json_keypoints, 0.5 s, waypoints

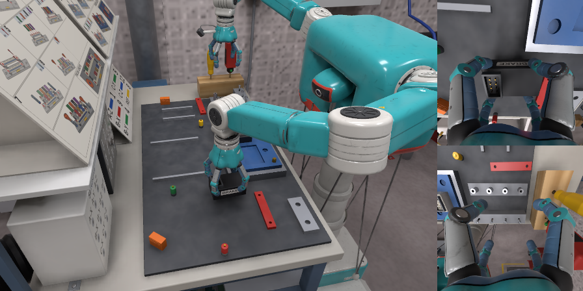R 371 -310 199, 0 0 -100, -70 -71 0, 94, tips 0 -54 123, 54 0 123, 0 54 123, -54 0 123. L 479 189 66, 0 0 -100, -68 -74 0, 76, tips 0 46 123, 45 0 123, 0 -43 123, -43 0 123. Base. Camera 625 780 636, -17 -79 -60, -98 21 1
{"right": {"points": [371.4, -309.7, 319.2, 411.2, -269.6, 198.9, 330.7, -350.5, 199.5], "thumb": [0.0, -53.6, 123.3], "index": [54.2, 0.0, 123.1], "middle": [0.0, 53.9, 123.0], "ring": [-53.6, 0.0, 122.9]}, "left": {"points": [478.8, 189.5, 186.0, 446.2, 154.0, 66.2, 510.9, 224.3, 65.8], "thumb": [0.0, 45.5, 122.6], "index": [44.9, 0.0, 123.1], "middle": [0.0, -43.4, 122.9], "ring": [-42.8, 0.0, 122.9]}, "base": [0.0, 0.0, 0.000]}

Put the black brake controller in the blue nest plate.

{"right": {"points": [370.9, -309.8, 319.3, 410.8, -269.6, 199.1, 330.3, -350.6, 199.5], "thumb": [0.0, -53.9, 123.3], "index": [54.6, 0.0, 123.0], "ring": [-53.9, 0.0, 123.0]}, "left": {"points": [442.7, 151.7, 217.5, 432.7, 111.7, 97.8, 452.3, 190.5, 97.3], "thumb": [0.0, 24.0, 118.6], "index": [12.9, 0.0, 114.1], "middle": [0.0, -12.5, 113.9], "ring": [-11.9, 0.0, 113.9]}, "base": [0.1, 0.0, 0.000]}
